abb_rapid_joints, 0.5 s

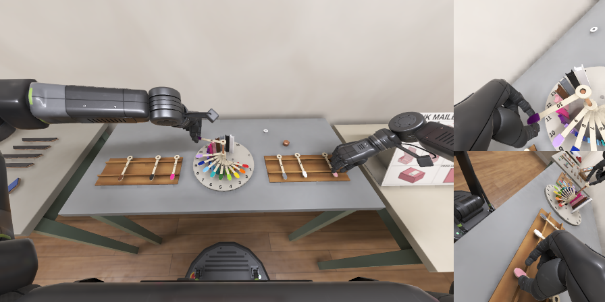R joints 94 75 -109 80 132 -77 -101, 393 -428 899, 0 0 -100, -9 100 0, 9, tips 15 30 124, 15 64 126, 6 43 74, -10 40 66, -22 39 60. L joints 109 39 -109 116 61 -65 78, 479 105 994, 0 0 -100, -99 14 0, 4, tips 15 -33 124, 16 -58 125, 6 -44 66, -10 -41 59, -20 -38 55. Torso joints 304. Base. Head 0 49. Camera 86 -2 1390, 64 0 -77, 0 -100 0
T_ROB_R: MoveAbsJ [93.7,74.6,-108.9,79.9,131.9,-76.7,-100.6], vmax, fine, tool0;
T_ROB_R: g_MoveTo 8.8;
T_ROB_R: Set_thumb [14.8,29.7,124.3];
T_ROB_R: Set_index [15.1,63.8,125.6];
T_ROB_R: Set_middle [6.3,43.2,74.1];
T_ROB_R: Set_ring [-10.3,40.2,65.6];
T_ROB_R: Set_little [-21.6,38.8,59.8];
T_ROB_L: MoveAbsJ [108.6,39.0,-108.9,116.0,61.1,-65.2,78.4], vmax, fine, tool0;
T_ROB_L: g_MoveTo 3.6;
T_ROB_L: Set_thumb [14.7,-32.5,124.0];
T_ROB_L: Set_index [16.1,-58.0,125.2];
T_ROB_L: Set_middle [6.4,-44.2,65.8];
T_ROB_L: Set_ring [-9.7,-41.0,58.9];
T_ROB_L: Set_little [-20.4,-37.9,55.0];
Set_torso [304.2];
Set_base [0.0,0.0,0.0];
Set_head [-0.2,48.6];

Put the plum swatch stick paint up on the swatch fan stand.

T_ROB_R: Set_thumb [14.9,30.2,124.4];
T_ROB_R: Set_index [14.8,63.6,125.5];
T_ROB_R: Set_middle [6.1,43.4,73.5];
T_ROB_R: Set_ring [-10.4,40.4,65.6];
T_ROB_R: Set_little [-21.3,38.4,59.3];
T_ROB_L: MoveAbsJ [104.6,38.2,-111.4,115.9,55.0,-63.7,82.2], vmax, fine, tool0;
T_ROB_L: g_MoveTo 0.0;
T_ROB_L: Set_thumb [16.0,-44.7,120.5];
T_ROB_L: Set_index [17.7,-47.5,121.4];
T_ROB_L: Set_middle [6.3,-44.2,65.6];
T_ROB_L: Set_ring [-9.9,-40.3,58.7];
T_ROB_L: Set_little [-20.1,-38.5,54.7];
Set_base [0.0,-0.1,0.0];
Set_head [-0.1,48.5];
